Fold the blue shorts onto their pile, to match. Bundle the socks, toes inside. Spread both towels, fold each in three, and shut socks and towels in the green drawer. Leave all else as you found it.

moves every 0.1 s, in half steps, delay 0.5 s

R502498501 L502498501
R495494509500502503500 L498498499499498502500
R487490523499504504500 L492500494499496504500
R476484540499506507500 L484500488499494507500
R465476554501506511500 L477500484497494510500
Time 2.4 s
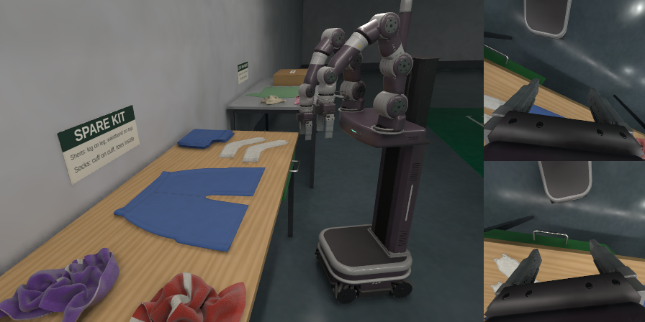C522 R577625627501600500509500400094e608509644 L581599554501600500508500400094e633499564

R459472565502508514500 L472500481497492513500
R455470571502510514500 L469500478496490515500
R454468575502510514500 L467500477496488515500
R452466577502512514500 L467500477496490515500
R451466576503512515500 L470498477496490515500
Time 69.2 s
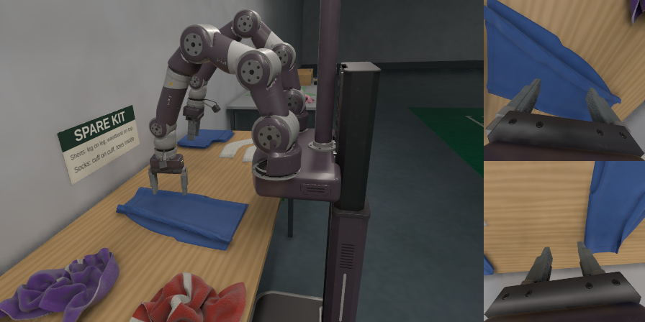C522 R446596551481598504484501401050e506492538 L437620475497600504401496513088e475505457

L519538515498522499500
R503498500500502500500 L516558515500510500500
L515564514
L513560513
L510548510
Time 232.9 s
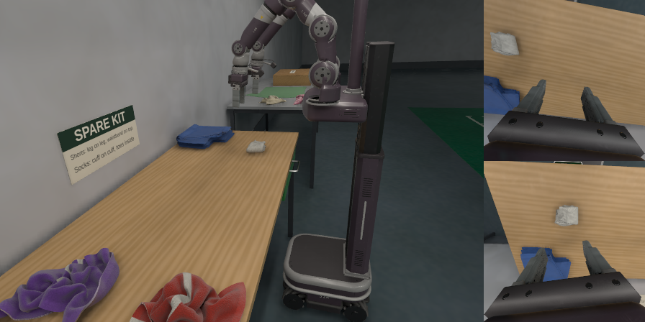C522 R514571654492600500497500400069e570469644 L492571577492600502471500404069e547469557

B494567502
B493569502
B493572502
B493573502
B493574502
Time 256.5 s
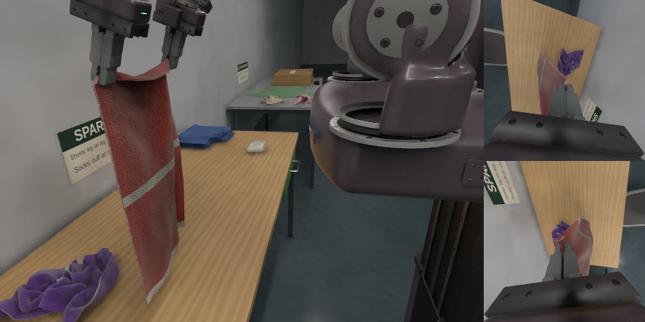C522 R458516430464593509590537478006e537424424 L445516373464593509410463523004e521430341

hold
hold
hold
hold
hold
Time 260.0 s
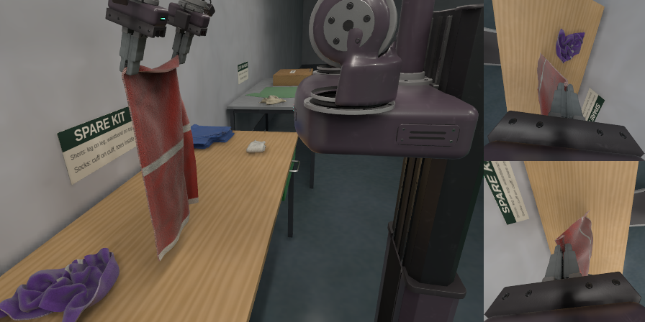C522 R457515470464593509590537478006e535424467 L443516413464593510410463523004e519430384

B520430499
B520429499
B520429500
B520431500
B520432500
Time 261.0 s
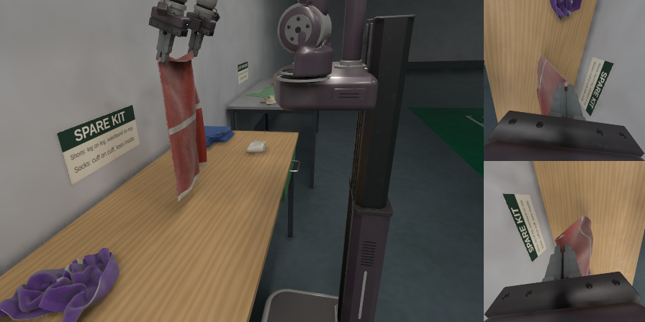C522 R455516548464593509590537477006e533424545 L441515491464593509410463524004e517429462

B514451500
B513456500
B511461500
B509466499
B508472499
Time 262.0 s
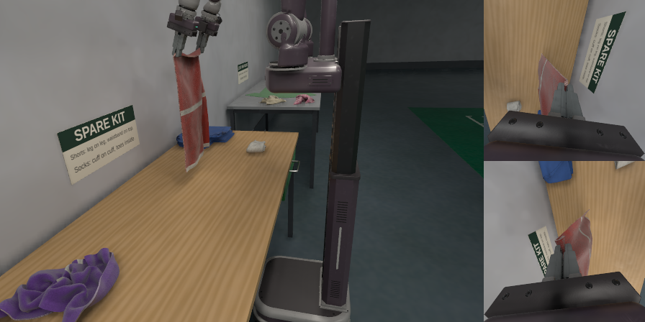C522 R454516606464593509590537477006e532424599 L439516548464593509410463524004e515429516

hold
hold
hold
hold
hold
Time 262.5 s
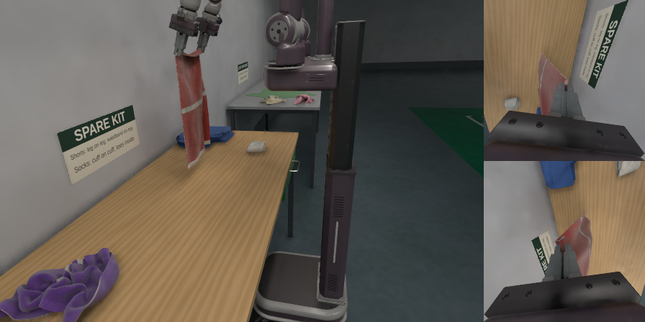C522 R453516612464593509590537477006e532424604 L439516555464593509410463524004e515429522

hold
hold
hold
hold
hold
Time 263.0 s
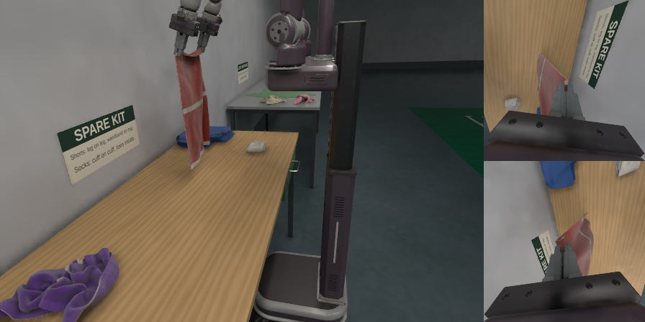C522 R453516612464593509590537477006e532424604 L439516554464593510410463524004e515430522

hold
hold
hold
hold
hold
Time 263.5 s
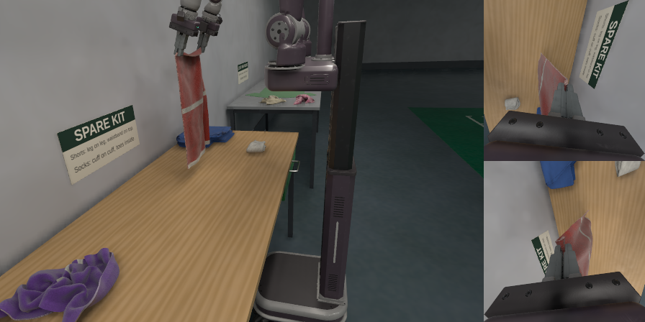C522 R454515612464593509590537477006e532424604 L439516554464593510410463524004e515430522

hold
hold
hold
hold
hold
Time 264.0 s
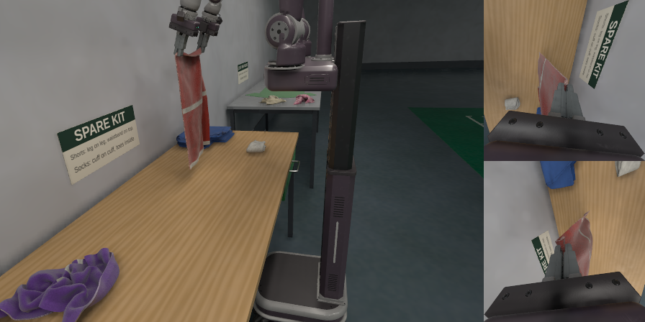C522 R454515612464593509590537477006e532424604 L439516554464593510410463524004e515429522

hold
hold
hold
hold
hold
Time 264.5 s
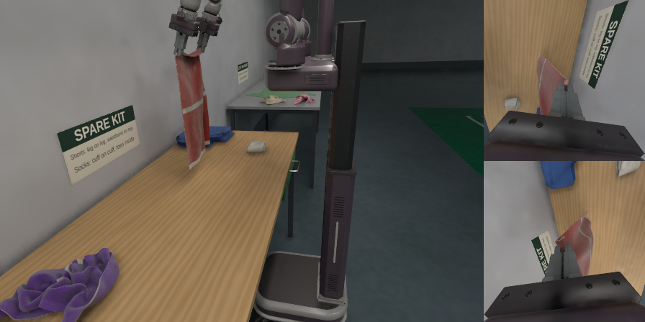C522 R453516612464593509590537477006e532424604 L439516554464593510410463524004e515429522

hold
hold
hold
hold
hold
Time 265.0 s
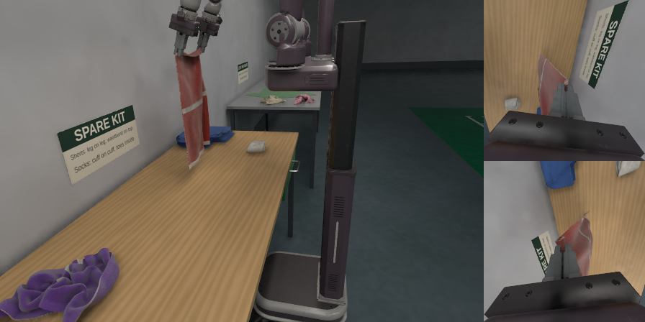C522 R453516612464593509590537477006e532424604 L439516554464593510410463524004e515430522

hold
hold
hold
R503504500 L503504500
R503518500e500518500 L503518500e500518500
R503534500e500536500 L503534500e500536500
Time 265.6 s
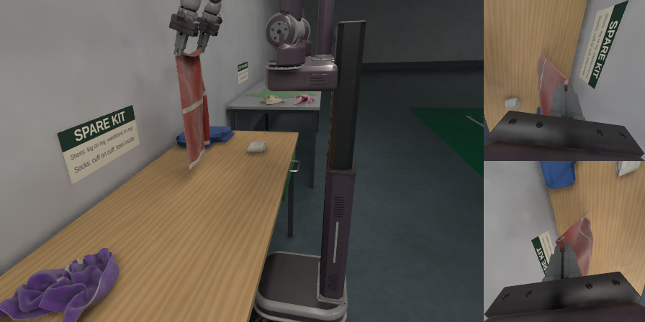C522 R453516612464593509590537477006e532424604 L439516554464593510410463524004e515430522

R503544500e500544500 L503542500e500544500
R503542500e500542500 L503542500e500542500
R503536500e503540500 L503536500e501542498
R504522498e506532499 L503522500e504532498
hold
hold
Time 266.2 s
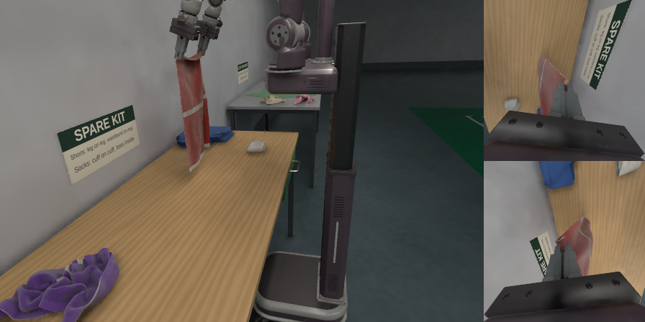C522 R453521612464593509590537477006e531430604 L439521554464593510410463524004e515436522

hold
L501500498
L501500498
hold
R496498502 L497498500
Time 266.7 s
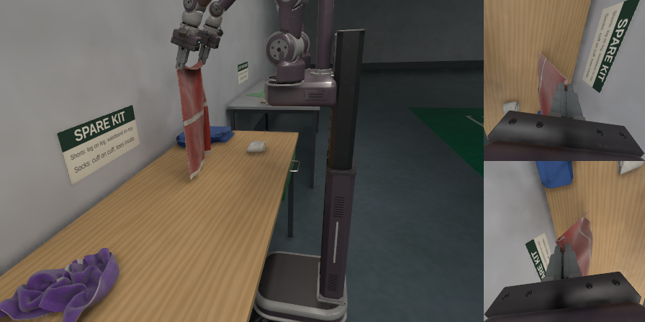C522 R454528612464593509590537477006e532437604 L439528554464593510410463524004e515442522

R486498505500500503500 L488498503502500504500
R474498510499500507500 L472498506503500505500
R465498513498500509500 L463498509505500507500
R456498514498500509500 L454498510505500509500
R451498517500498510500 L450498512505500509500
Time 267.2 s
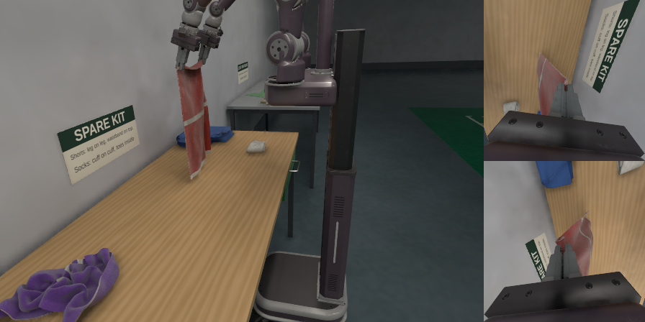C522 R453528612464593509590537477006e531437604 L439528554464593510410463524004e515442522

R449498516500498510500 L447498512507498511500
R449498516500500510500 L447498512507498511500
R451498517500500510500 L447496512507500511500
R451498517499498512500 L449496513507500511500
R451498517500498513500 L450498512507500511500
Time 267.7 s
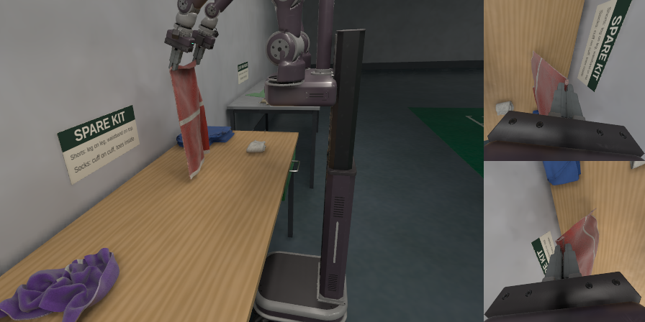C522 R444528615459591508588542477006e525439606 L429528556460591513412458523004e508444524

R451498517501500511500 L449498511504500511500
R449496516501500511500 L449496511504500511500
R448496515501500511500 L447496512504498511500
R449498513501500511500 L447498512503498512500
R450498515501502511500 L447498512503500512500
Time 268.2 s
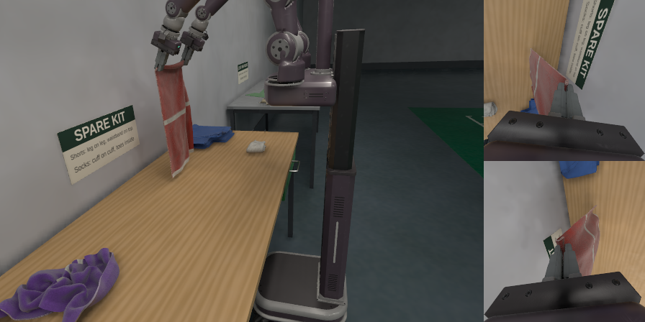C522 R429528619451587507584549478006e516444609 L415528560454587518415451520004e499449526

R450498515503502512500 L447496512503500512500
R449496513503500512500 L449496511505498514500
R450496515501500511500 L450496509503498512500
R455496515503500510500 L453496509504500511500
R463496512503500510500 L461496508503500510500
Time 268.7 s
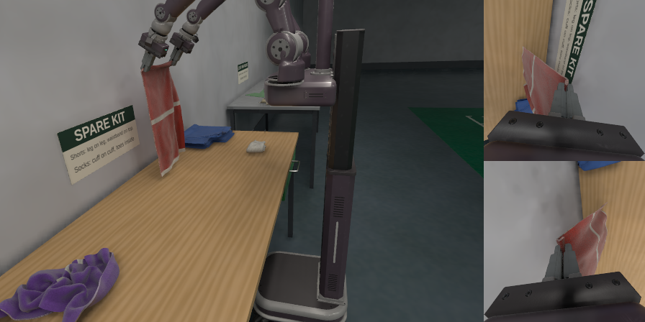C522 R414528623443582508579557478006e508450611 L400529564446582520420443518004e490454529

R473496509501500508500 L471498505501500508500
R485496506 L483496502
hold
R504498501502502501500 L502496497500498503500
hold
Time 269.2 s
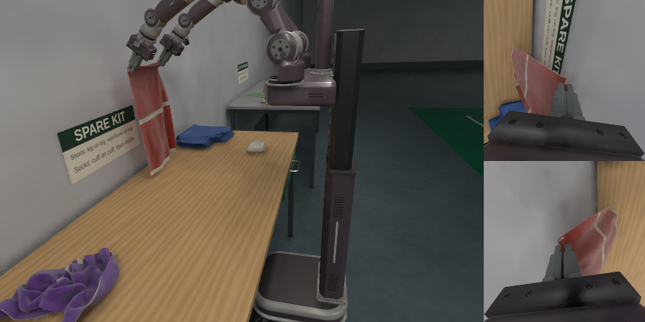C522 R400528627436576509574564480006e500457612 L386529567439576523425436516004e482461531

hold
L504498498500500500500
L504500498
R511504499 L508506496
R518514496500500497500 L516514492498500499500
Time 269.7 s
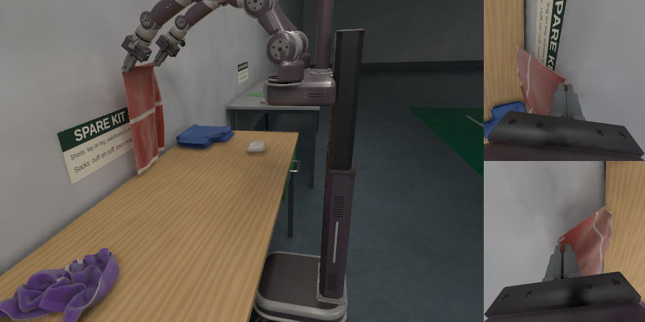C522 R397528628434574510572566480006e499459613 L382528568437574523427433515004e481462532

R528524494 L525522491498500496500
R533532493499500494500 L531530489499500494500
R537536491498500493500 L537536488498500493500
R540540491498500493500 L540538488497498495500
R542542492499500494500 L540542488497498495500
